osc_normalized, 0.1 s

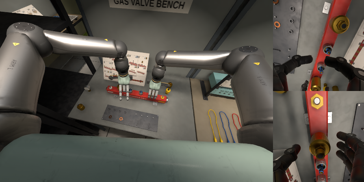R 522 -107 124, -1 2 -100, -99 16 1, 78, tips 0 -49 145, 23 46 147, 0 47 147, -23 47 146. L 515 98 179, 0 -1 -100, 100 0 0, 22, tips 0 21 129, 23 -103 129, 0 -19 131, -23 -99 132. Base. Head 2 57. Camera 126 3 746, 54 2 -84, 4 -100 0

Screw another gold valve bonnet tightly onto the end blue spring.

[0.000, 0.004, -0.004, 0.000, 0.001, 0.334, -0.18, 0.000, 0.021, -0.002, 0.000, -0.021, 0.000, 0.000, -0.017, 0.000, 0.000, -0.026, 0.001, 0.000, 0.000, 0.000, 0.000, 0.000, 0.000, 0.64, 0.000, 0.000, 0.000, 0.000, 0.000, 0.000, 0.000, 0.000, 0.000, 0.000, 0.000, 0.000, 0.000, 0.000, 0.000, 0.000, 0.000]
